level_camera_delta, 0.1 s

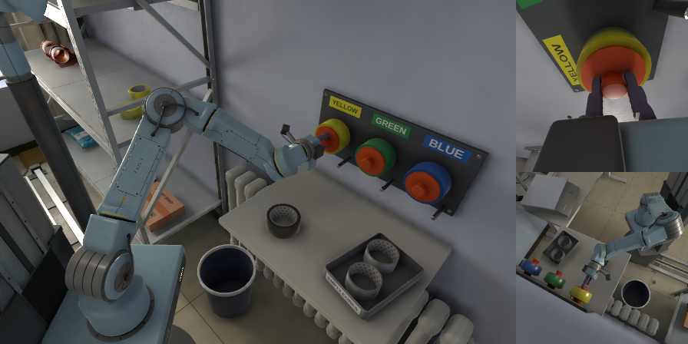R 207 531 815, 73 1 68, -1 100 1, 29. Base. Camera 746, 0 63 77, 100 -1 0

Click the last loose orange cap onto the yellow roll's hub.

R499497499500500500513 B500500500
